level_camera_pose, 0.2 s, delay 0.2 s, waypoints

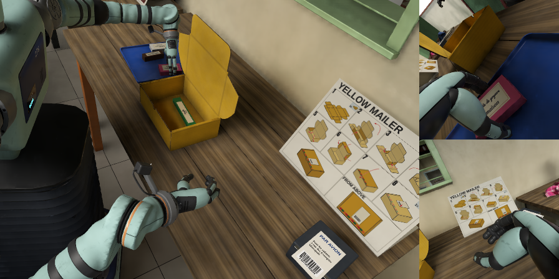R 44 553 430, 13 42 90, 99 0 -15, 26, tips 13 20 104, 18 58 105, 4 59 105. L -76 756 1161, 0 100 0, -29 0 96, 63, tips 13 -1 104, 18 -77 105, 3 -78 105. Base. Camera 776, 8 70 71, 99 -12 0
R511638358513542590599500485026t500500500i500500500m500500500 L481689540500600500471500596063t500500500i500500500m500500500 B500500500

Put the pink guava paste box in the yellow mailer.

R511638357513542590599500485025i501500500m500499500 L481689540500600500470500595056t500495500i500506500m500504500
